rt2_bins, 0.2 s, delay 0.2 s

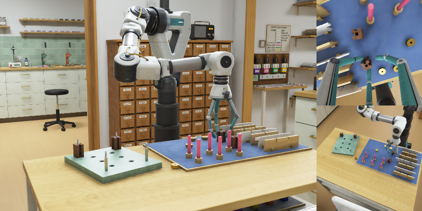R 483 -106 804, 0 0 -100, -86 -51 0, 44, tips 0 -28 199, 25 14 200, -25 14 200. Base. Camera 1464 -1134 1145, -80 58 -16, 59 81 0

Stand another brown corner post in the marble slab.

0 128 128 128 128 128 128 216 128 135 128 121 125 128 135 124 128 128 128 128
